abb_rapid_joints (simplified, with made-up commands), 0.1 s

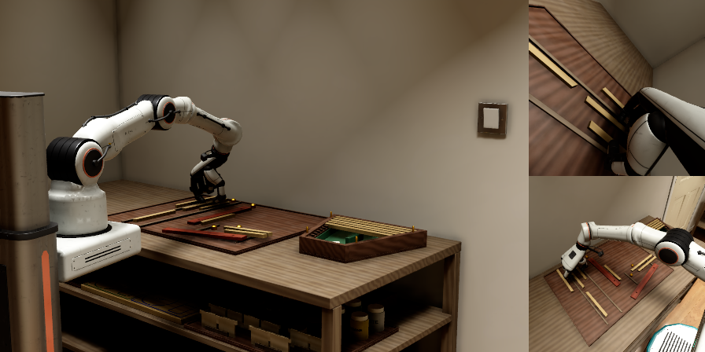R joints 0 68 41 17 68 -115, 858 111 845, 17 -11 -98, 23 97 -7, 28, tips 23 34 156, 21 106 166, 9 62 106, -14 57 94, -30 56 84. Torso joints 530. Base. Camera -1354 -1314 1414, 86 47 -18, 48 -88 0
MoveAbsJ [-0.3,68.3,41.2,17.4,67.6,-114.8], v10, fine, tool0;
g_MoveTo 28.5;
Set_thumb [23.4,34.5,156.3];
Set_index [21.2,106.4,165.8];
Set_middle [8.9,62.1,105.5];
Set_ring [-13.7,57.5,94.0];
Set_little [-30.5,55.9,84.2];
Set_torso [530.2];
Set_base [0.0,0.0,0.0];

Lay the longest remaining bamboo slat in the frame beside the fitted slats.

MoveAbsJ [-0.5,68.1,40.8,16.9,67.9,-114.4], v30, fine, tool0;
g_MoveTo 22.7;
Set_thumb [24.5,40.3,154.8];
Set_index [21.0,106.4,165.8];
Set_middle [8.8,62.3,105.7];
Set_ring [-13.8,57.5,93.2];
Set_little [-30.3,55.9,84.3];
